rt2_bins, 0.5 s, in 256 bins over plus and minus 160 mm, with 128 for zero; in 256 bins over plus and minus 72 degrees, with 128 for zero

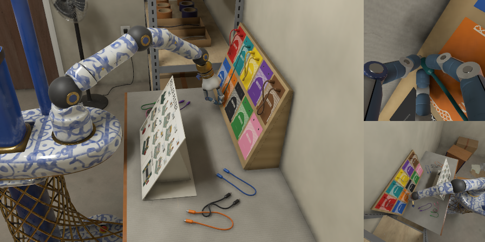R 676 312 52, 37 0 -93, 93 0 37, 9, tips 0 -14 147, 11 4 147, -12 4 147. Base. Camera 330 -1131 963, 10 81 -57, 99 -12 -1

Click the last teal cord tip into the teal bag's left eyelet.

0 114 128 140 128 128 128 255 128 128 128 128 128 128 128 128 128 128 128 128
